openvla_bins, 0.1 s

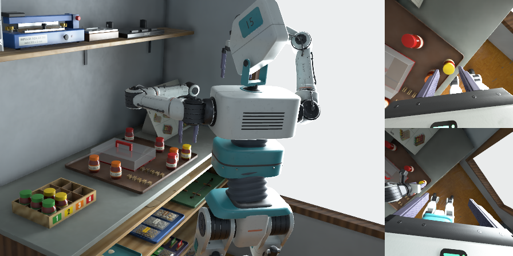R 213 -255 1990, -8 94 33, 97 -1 25, 128. L -25 60 2014, -8 94 33, 95 -3 30, 62. Base. Camera 1679, 8 -94 -33

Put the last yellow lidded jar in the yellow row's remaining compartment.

128 128 128 128 128 128 255 127 135 131 128 128 128 123 128 128 128
